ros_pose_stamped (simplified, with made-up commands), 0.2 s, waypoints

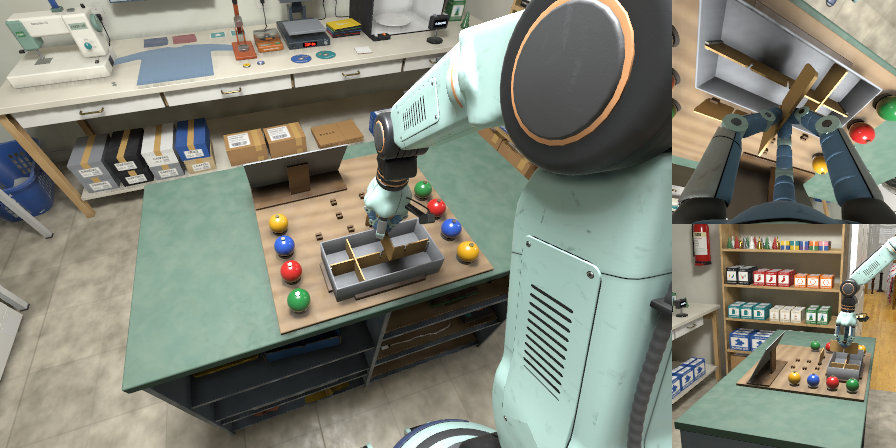R 437 -42 997, 4 0 -100, 4 100 0, 1, tips 0 -10 146, 7 4 146, -6 4 146. Base. Camera 45 187 1536, 62 -19 -76, -30 -95 0
pose: {position: {x: 0.4372, y: -0.0419, z: 0.9970}, orientation: {x: 0.022, y: 1.000, z: -0.001, w: 0.022}}
gripper: {position: 0.0009}
thumb: {thumb_x: 0.0000, thumb_y: -0.0103, thumb_z: 0.1462}
index: {index_x: 0.0067, index_y: 0.0041, index_z: 0.1460}
middle: {middle_x: -0.0060, middle_y: 0.0041, middle_z: 0.1461}
base: {forward: 0.0000, left: 0.0000, turn_left: 0.000}

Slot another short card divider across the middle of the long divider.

pose: {position: {x: 0.4239, y: -0.0418, z: 0.9898}, orientation: {x: -0.006, y: 1.000, z: 0.001, w: 0.021}}
gripper: {position: 0.0000}
thumb: {thumb_x: 0.0000, thumb_y: -0.0022, thumb_z: 0.1422}
index: {index_x: -0.0014, index_y: -0.0027, index_z: 0.1408}
middle: {middle_x: 0.0023, middle_y: -0.0030, middle_z: 0.1405}
